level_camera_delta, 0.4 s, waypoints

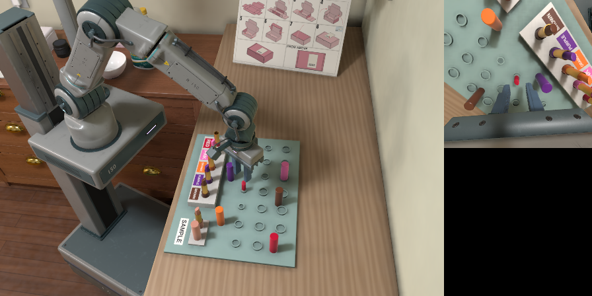R 2 828 692, 0 100 1, -69 -1 72, 28. Camera 912, -5 72 69, 100 6 0

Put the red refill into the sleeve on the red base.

R502543498499499500500
